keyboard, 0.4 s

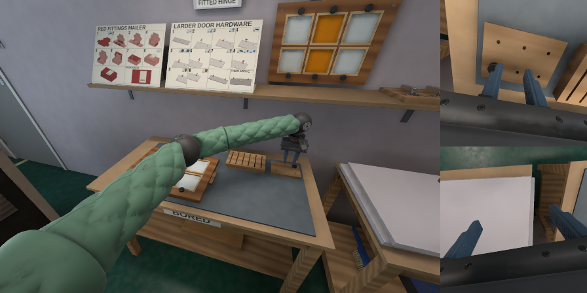R 594 278 276, 0 100 0, -99 0 10, 110. L 341 498 644, 0 100 0, -96 0 27, 34. Base. Head 6 32. Camera 564, 0 54 84, 100 1 0

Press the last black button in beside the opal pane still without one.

L> d32 f8 w6
